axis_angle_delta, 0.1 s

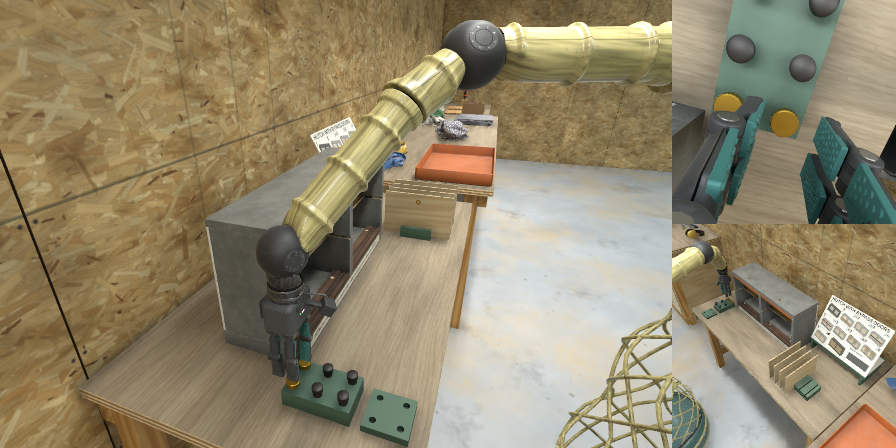R 877 135 105, 0 1 -100, 21 98 0, 40. Base. Camera 700 654 632, 15 -90 -42, -99 -16 -1

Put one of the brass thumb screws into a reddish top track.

position: 0.2 0.1 -0.2; rotation: -0.87 -0.47 -0.16 0.7
base: 0.0 0.0 0.0
